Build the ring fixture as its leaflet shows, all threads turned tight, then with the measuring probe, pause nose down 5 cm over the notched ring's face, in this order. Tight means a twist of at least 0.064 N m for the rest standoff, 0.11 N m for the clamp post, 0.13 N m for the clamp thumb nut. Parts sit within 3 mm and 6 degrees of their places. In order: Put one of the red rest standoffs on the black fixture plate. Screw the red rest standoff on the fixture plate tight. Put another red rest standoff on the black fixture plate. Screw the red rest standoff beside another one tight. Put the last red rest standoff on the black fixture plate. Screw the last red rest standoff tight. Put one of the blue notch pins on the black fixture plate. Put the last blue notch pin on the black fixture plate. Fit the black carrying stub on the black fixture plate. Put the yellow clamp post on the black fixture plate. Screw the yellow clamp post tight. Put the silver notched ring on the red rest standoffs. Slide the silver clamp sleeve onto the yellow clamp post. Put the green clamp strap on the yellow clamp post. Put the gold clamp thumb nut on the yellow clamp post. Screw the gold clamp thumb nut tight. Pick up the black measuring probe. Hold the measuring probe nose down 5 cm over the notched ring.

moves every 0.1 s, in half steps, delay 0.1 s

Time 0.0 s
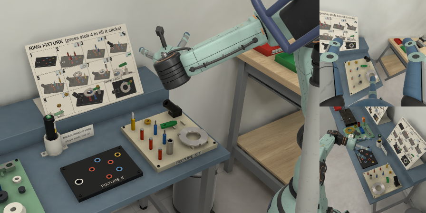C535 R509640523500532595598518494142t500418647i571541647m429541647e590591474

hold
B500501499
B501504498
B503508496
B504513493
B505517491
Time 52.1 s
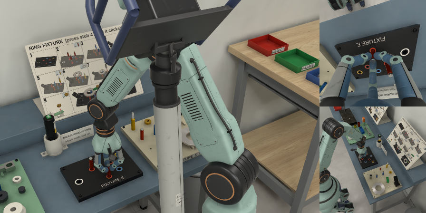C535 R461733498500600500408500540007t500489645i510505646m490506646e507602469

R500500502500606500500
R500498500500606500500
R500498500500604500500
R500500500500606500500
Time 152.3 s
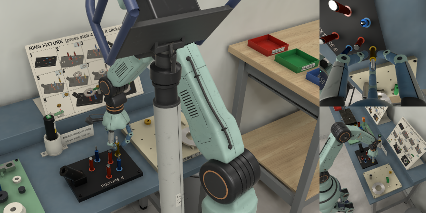C535 R466731526500600500510500600025t500479646i517510646m482510647e509607481

R500500500500388500500
R500500500500386500500
R500500500500388500500
R500500500500388500500
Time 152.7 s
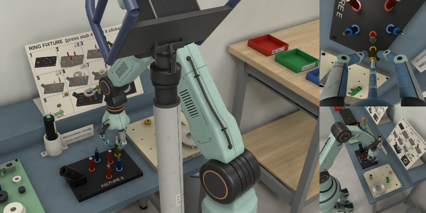C535 R466731526500600500431500572025t500479646i517510646m483510647e509607481

R500500500500388500500
R500500500500386500500
R500500500500386500500
R500500500500386500500
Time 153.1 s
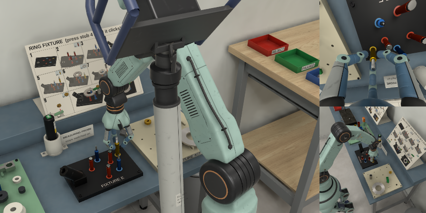C535 R466731526500600500400500495025t500479646i517510646m483510647e509608481

R500500500500388500500
R500500500500392500500
R500500500502408500500
R500500500502430500500
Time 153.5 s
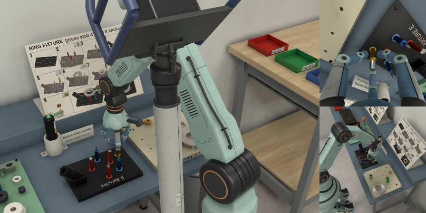C535 R466731526500600500436500423025t500479646i517510646m483510647e509607481

R500500500500462500500
R500500500500486500500
hold
hold
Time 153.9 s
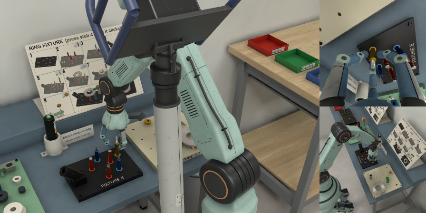C535 R466731526500600500457500410025t500479646i517510646m483510647e509607481

R500500500500506500500t500504500i496498500m504497500
R500500500500510500500
R500500500500510500500t500504500i496498500m505497500
R500500500500510500500t500504500i496498500m505497500
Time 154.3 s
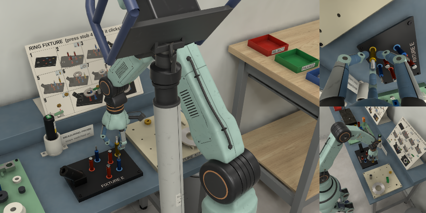C535 R466731526500600500453500412018t500483646i515508646m486508647e509607481

R500500500500512500500t500504500i496498500m501500499
R500500500500514500500t500504500i496498500m500500499
R500500500500524500500i501500500
R500500500500538500500t500504498i493496496m510494496
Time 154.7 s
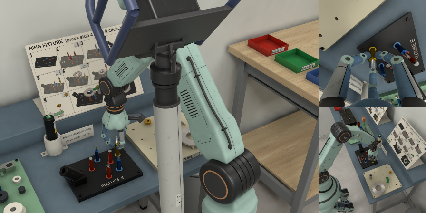C535 R466731526500600500444500417014t500486647i512507647m486508647e509607481

R500500500500560500500t500508495i487493492m515491492
R500500500500582500500t500510494i484492491m516490491
R500500500498596500500t500511494i483492490m516490491
R500500500500602500500t500512494i482492489m517489490
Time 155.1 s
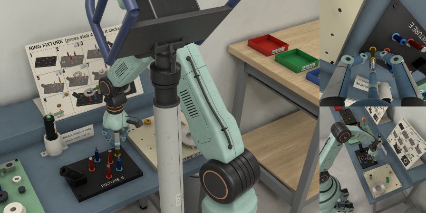C535 R466731526500600500411500455011t500487646i512506646m488507646e508608481

R500500500500604500500t500514493i480491488m519488488
R500500500500604500500t500514492i479491487m520488487
R502500500500604500500
R502498500500604500500
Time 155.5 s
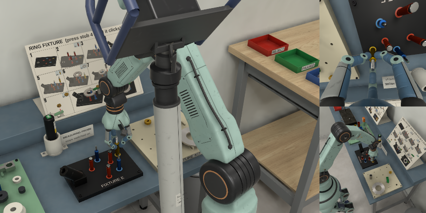C535 R466731526500600500405500532010t500487646i512506646m489507646e508608481

R500498500500604500500
R500500502500604500500
R502500502500606500500
R502498500500604500500
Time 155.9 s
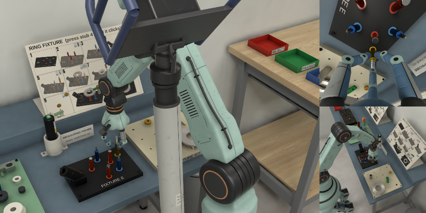C535 R466731526501600500456500590010t500487646i512505646m489507646e508608481

R502500500500604500500i478492487m518488488
R502500500500604500500
R502498500500604500500
R502500500500604500500
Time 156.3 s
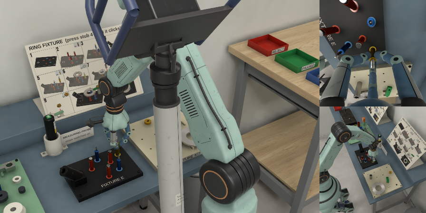C535 R466731526501600500533500594010t500487646i512506646m489507646e508608481

R502500500500604500500
R502498500500602500500
R502500500500604500500
R502500500500604500500
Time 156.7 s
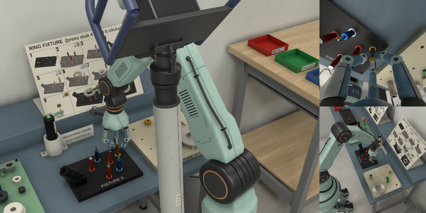C535 R466731526500600500590500543010t500487646i512505646m489506646e508608481

R502498500500604500500
R502500500500602500500
R500500500500590500500
R500498500500570500500
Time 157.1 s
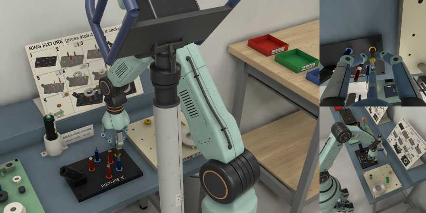C535 R466731526500600500595500468010t500487646i511505646m488506646e508608481

R500498500500538500500
R502500500500512500500
hold
R500498500t500515492i479493487
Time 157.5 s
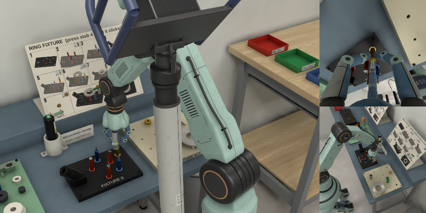C535 R466731526500600500584500445010t500487646i511505646m488506646e508608481

Rt500511494i484494491m515492491
R500500500500494500500t500504498i494498497m505497497
R500498500500486500500t500499500i501500500m499500500
R502498500500464500500t500497500i503501500m498501500
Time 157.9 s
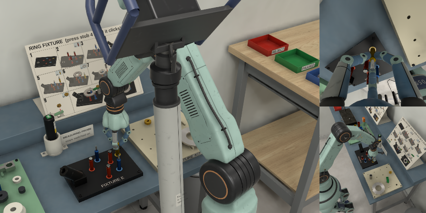C535 R466731526500600500587500450012t500486646i512506646m487506647e508608481

R500500500502442500500t500495500i504502500m496502500
R500500500502416500500
R500500500500396500500t500498500
R500500500500390500500t500499500i502502500m498502500
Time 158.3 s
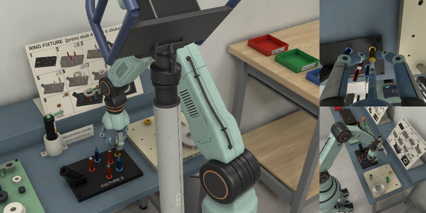C535 R466731526500600500600500508021t500481646i516508646m483508647e508608481

R500500500500388500500
R500500500500386500500t500499500
R500500500500386500500i501501500
R500500500500386500500
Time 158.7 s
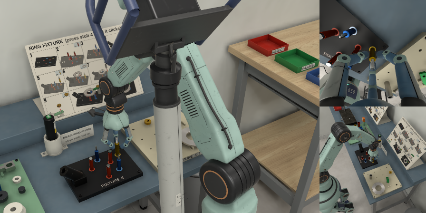C535 R466731526500600500568500574023t500480646i517509646m482510647e508608481

R500500500500388500500t500499501
R500500500500388500500
R500500500500388500500
R500500500500388500500
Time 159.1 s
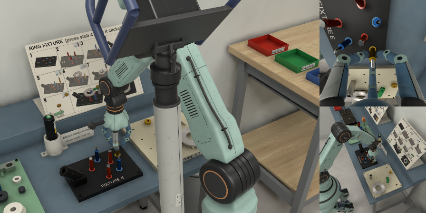C535 R466731526500600500478500598025t500479647i518510646m482510647e508608481

R500500500500386500500
R500500500500386500500
R500500500500388500500
R500500500500388500500
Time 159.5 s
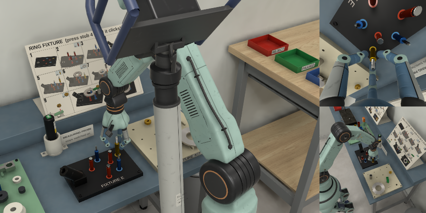C535 R466731526500600500412500547025t500479647i518510646m482510647e509608481

R500500500500386500500
R500500500500388500500
R500500500500388500500
R500500500500388500500
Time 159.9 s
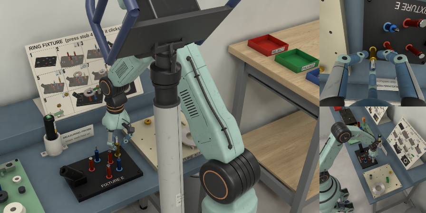C535 R466731526500600500407500464025t500479647i518510646m482510647e509608481

R500500500502390500500
R500500500502406500500
R500500500500430500500
R500500500500460500500
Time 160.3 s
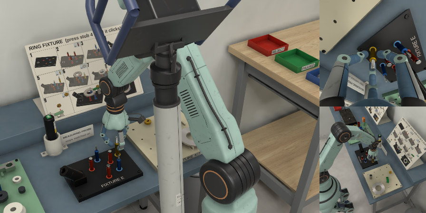C535 R466731526500600500452500412025t500479647i518510646m482510647e509608481

hold
hold
hold
hold
R500500500500506500500t500506500i496498500m505498500
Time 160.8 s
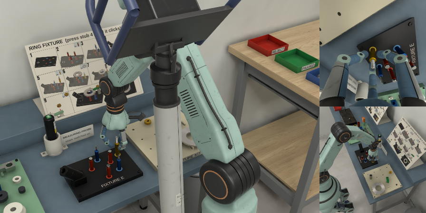C535 R466731526500600500457500410025t500479647i518510646m482510647e509607481

R500500500500510500500
R500500500500510500500t500506500m505498500
R500500500500510500500t500506500i496498500m505497500
R500500500500512500500t500506500i496498501m502498500
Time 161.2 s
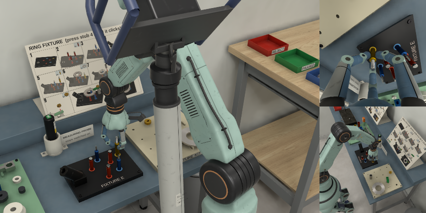C535 R466731526500600500450500413014t500486647i514508646m487508647e509607481

R500500500500514500500t500501499i496498500m500500499
R500500500500524500500t500507496i494497496m508495495
R500502500500538500500t500516491i483490488m519488488
R500500500500560500500t500520489i478488484m524485484
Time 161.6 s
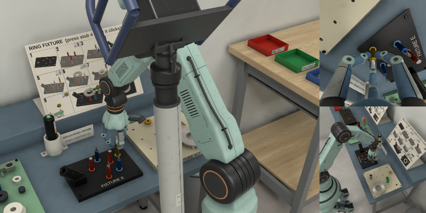C535 R466731526500600500435500424011t500488647i512506646m488508646e509608481

R500500500500582500500
R500500500498596500500t500519489i477488485m523485484
R500498500498604500500t500521487i474487482m525483481
R500498500500608500500t500524485i472486479m528481478
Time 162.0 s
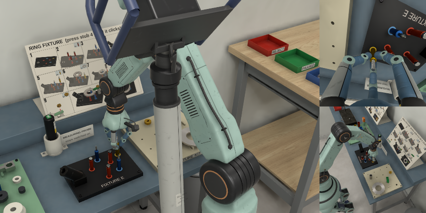C535 R466731526500600500401500483010t500489646i512506646m489508646e508608481

R498498500500610500500t500525484i470485477m529480476
R500498500500608500500
R500498502500606500500i470486477
R500498502500606500500
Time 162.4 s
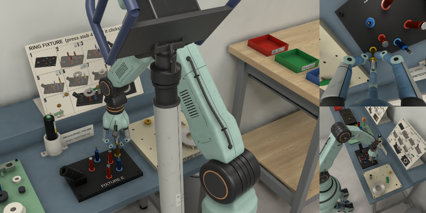C535 R466731526500600500421500561009t500489646i512506646m489508646e508608481

R500498502500608500500
R500498502500608500500m528480477
R500498502500608500500
R502498502500608500500
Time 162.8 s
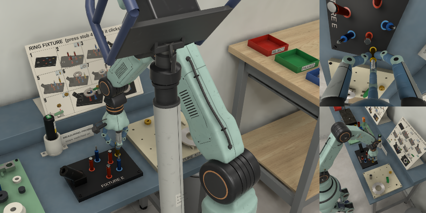C535 R466731526501600500490500599009t500489646i512506646m489508646e508608481

R502498502500608500500
R502498502500596500500
R502498502502584500500i470487477m527479477
R502498502502572500500
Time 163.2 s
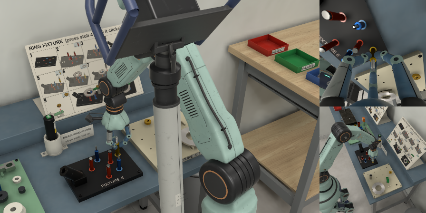C535 R465732526500600500558500581009t500488646i512506646m489508646e508608481

R504498503500562500500
R504498503500552500500
R504498501500548500500
R504498501500546500500
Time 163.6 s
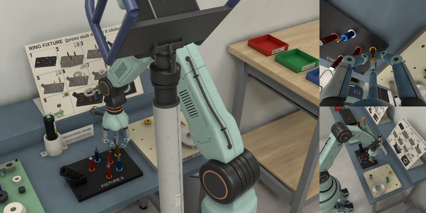C535 R465732526500600500587500550009t500488646i512505646m489508646e508608481

R504498501500544500500
R504498501500542500500
R504498503500542500500i468489476m526478477
R502498502500542500500
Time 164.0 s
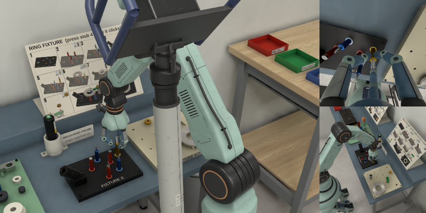C535 R465732526500600500598500519009t500488646i513504646m491508646e508608481

R502498502500542498500i467491476m524477478
R504498503500542498500
R504498503500542500500
R504498503500542500500i466492476m523475478
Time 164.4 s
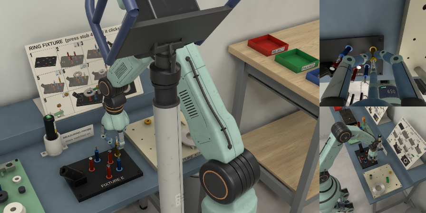C535 R465732526500600500599500488009t500489646i513503646m491509646e508608481

R504498503500542500500
R504498503500544500500t501525484i465494476m522474478
R504498501500542498500
R504498501500536498500t501525484i466497477m521471477
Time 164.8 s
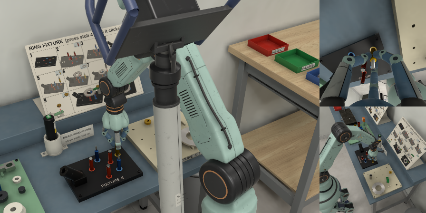C535 R465732526500600500591500458009t500489646i513501645m492511646e508608481

R504498501500528500500
R504498501500518500500t501524484i465499477m519469477
Rt501524484i465500477m519468476
Rt501525484i466501478m519467476
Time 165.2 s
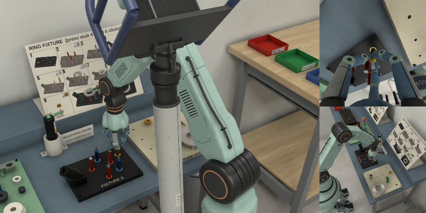C535 R465732526500600500584500446009t500489646i512500645m492512646e508608482

Rt502525484i466502478m519466476
Rt502525484i466503479m518465476
Rt502525484
Rt501519489i472501484m516471482
R502492498t500507497i491499496m507492496
R502484498t500499500i501500500m499500500
R502470498t500497500i503502500m497501500
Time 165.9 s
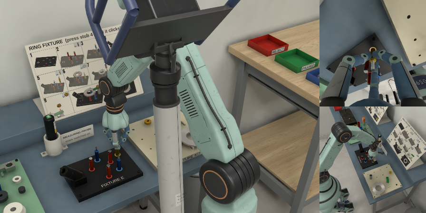C535 R466731526500600500584500446011t500487647i513500645m491513647e509608481

R502460498t500496499i504503500m496502499
R500470498t500493499i505507500m493500499
R500484500t500494500i503507501m493499500
R500492500i502506501m495498500
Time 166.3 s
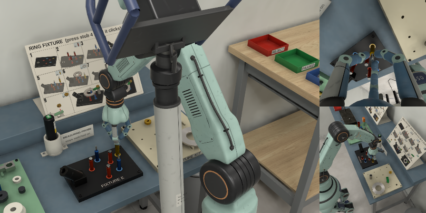C535 R466724526500600500584500445022t500480646i517506645m485513646e511605479

hold
Ri500502501m499498501
R500500500
R500498500t500493500i506504500m494502500
R500488500t500482500i516510500m484509500
